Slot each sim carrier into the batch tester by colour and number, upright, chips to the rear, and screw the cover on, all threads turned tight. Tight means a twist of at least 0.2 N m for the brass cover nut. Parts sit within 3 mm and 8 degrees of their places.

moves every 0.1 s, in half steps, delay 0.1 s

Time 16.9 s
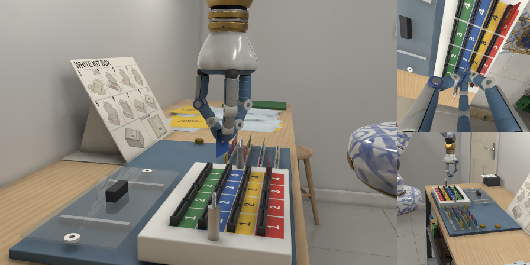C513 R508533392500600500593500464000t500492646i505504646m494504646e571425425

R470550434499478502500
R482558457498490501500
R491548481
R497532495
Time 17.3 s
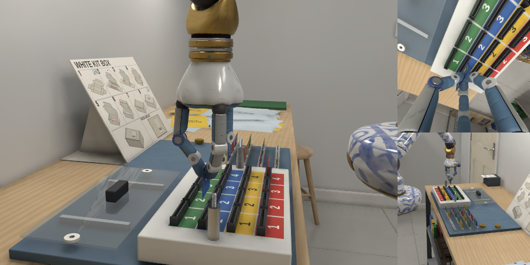C513 R503544379500600499598500480000t500492646i505504646m494504646e560435418

R500514500
hold
R499500502
hold
hold
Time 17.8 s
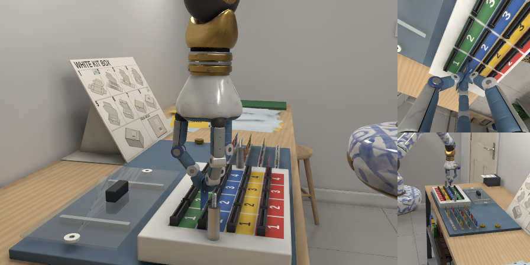C513 R502547379499600499598501479000t500492646i505504646m494504646e558437418

hold
R503502497502500501500
R506506495504500501500
R505508497
R502510501502502501500
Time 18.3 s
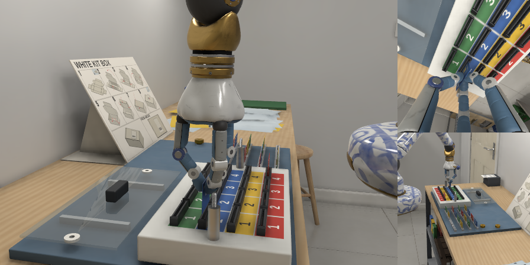C513 R503548378499600501598502479000t500492646i505504646m494504646e558437417

R500514500
R501516498
R500516500
R500516500
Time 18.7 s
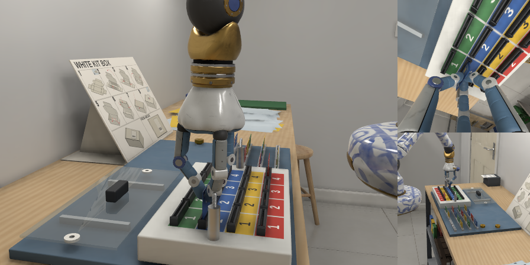C513 R503551378498600501598502478000t500492646i505504646m494504646e557438416

R500514500
R500510500
hold
hold
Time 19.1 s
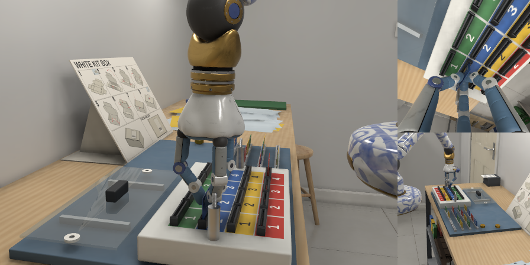C513 R503553378498600501598502478000t500491646i506504647m494504646e556439415

hold
R500502500t500505497i493496496m507496496
Rt500499500i499500500m501500500
R500500500i501500500m499500500
Rt500499500i501501500m499501500
Rt500498500i502501500m498501500
R502500501t500497500i502501500m498501500
Rt500491500i508504500m493504500
R501496498t500489500i511506500m490505500
R500484500t500492500i510505500
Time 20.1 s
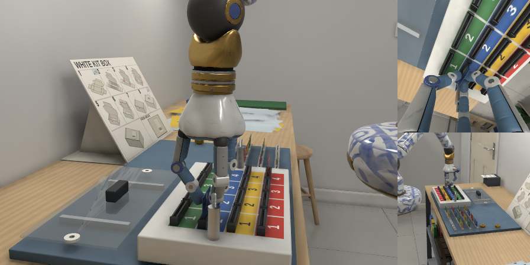C513 R504553378498600501598502478012t500484647i511507647m489507647e557439415

R503470505t500496500m494503500
R509450517500502500500e528468511
R517436534500510500500e542456519
R530446561500528500500e550452529
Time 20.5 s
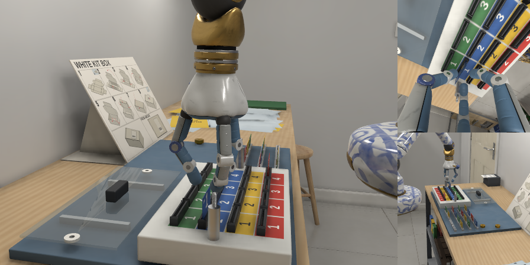C513 R505544381498600501597502477027t500478647i519511647m482511647e560435417

R537466584501548498500e553454533
R541488592501570498500
R543504592501586498500
R540510589500594500500
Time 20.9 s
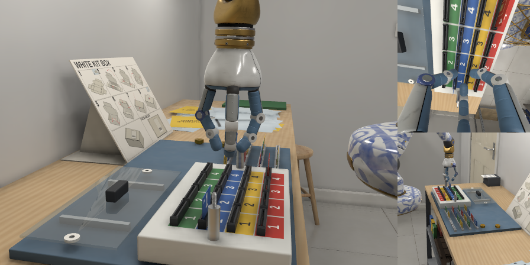C513 R512538396498600501584502445027t500478647i519511647m482511647e571425423

R538510582500596500500
R539510580499598498500
R538510582499598498500
R537510584501598498500
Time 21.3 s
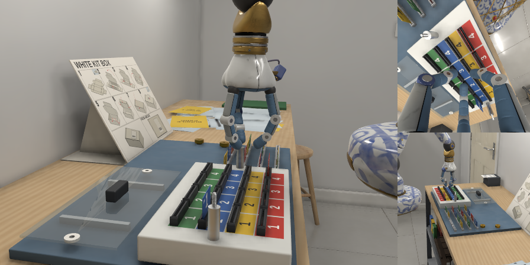C513 R521541418499600500515501401027t500478647i519511647m482511647e578421427

R537510580501596498500
R537510580500596500500
R538510582500596500500
R539510580501596498500
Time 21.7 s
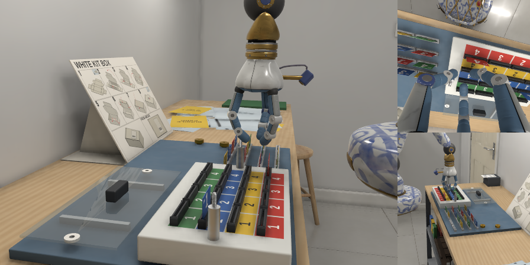C513 R528543434499600500452500412027t500478647i519511647m482511647e583418430

R537510580501596498500e500500506
R537510584501596498500
R539512587500594500500
R541514592500580500500
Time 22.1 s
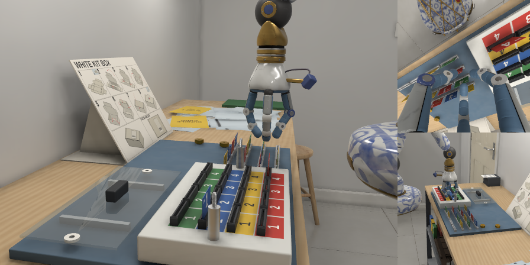C513 R537545455500600500403500477027t500478647i519511647m482511647e583418433

R543518594501564498500
R537532584501542498500
R529542569500520500500
R519540541502508501500
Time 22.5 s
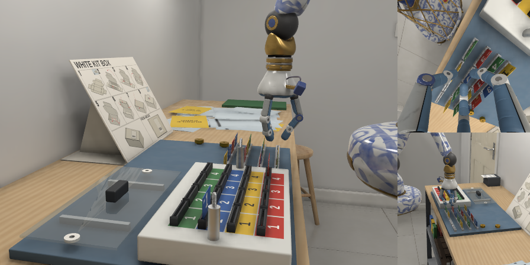C513 R546551474500600499402500520027t500478647i519511647m482511647e580420441

R508530515
R503516503
hold
R500500500
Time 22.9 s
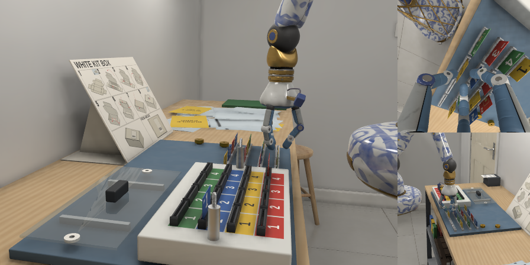C513 R548557478500600500402500522027t500478647i519511647m482511647e575424447

hold
hold
R500512500t500505500i495497500m504498500
R500524500500498500500
R499524502t500505500m504498500
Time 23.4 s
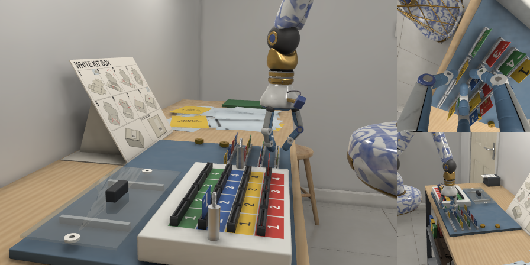C513 R548559478500600500402500521024t500480647i517510647m483510647e575424447

R500518500t500505500i495497500m504497500
R500510500t500505500i495497500m504497500
Rt500505500i495497500m504497500
R502500499t500505500i495497500m505497500
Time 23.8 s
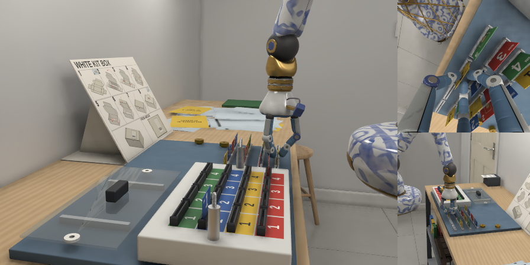C513 R548562479500600500402500521012t500487647i511507647m487507647e572427450

Rt500505500i495497500m505498500
Rt500505500i495497500m505498500
R500496500t500500499i499499500m505497500
R500486500t500502499i498498498
